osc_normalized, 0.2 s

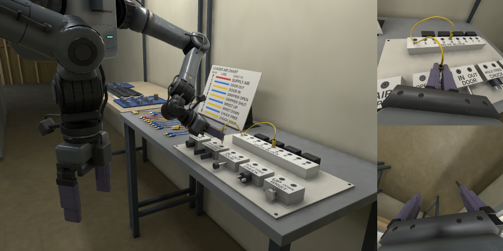R 261 -383 157, 0 0 -100, 0 100 0, 94. L 434 223 97, 79 35 -50, 40 -92 0, 11. Base. Camera 549 -805 456, -21 93 -30, 97 23 1

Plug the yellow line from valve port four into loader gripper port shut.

[0.000, 0.000, 0.000, 0.000, 0.000, 0.000, -1.00, 0.000, 0.002, -0.042, 0.000, 0.000, 0.000, 1.00, 0.000, 0.000, 0.000]
